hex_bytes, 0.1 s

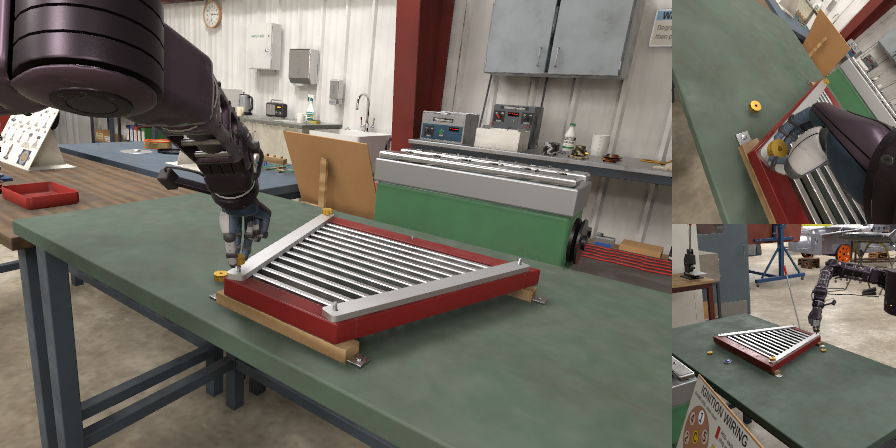R -135 250 677, 0 100 0, 12 0 99, 19, tips 13 21 104, 20 53 105, 6 53 105, -9 36 47, -18 35 42. Base. Camera 335, 2 27 96, 100 -7 0

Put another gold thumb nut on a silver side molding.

7F88037FC800800800F42800800800800800800800800800800800800800800800800800800
